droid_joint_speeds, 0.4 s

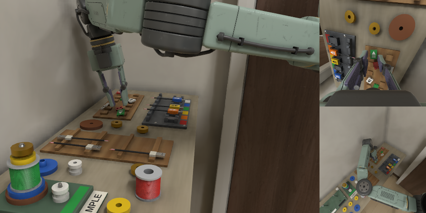R joints -40 96 88 86 70 97 26, 742 -58 57, -23 -10 -97, 93 28 -25, 26. Torso joints 618. Base. Camera 420 617 276, 27 -91 -30, -96 -29 4

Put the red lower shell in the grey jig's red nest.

[0.00, -0.01, 0.01, -0.01, 0.01, -0.01, 0.01, 0.78, 0.000, 0.000, 0.000, 0.000]
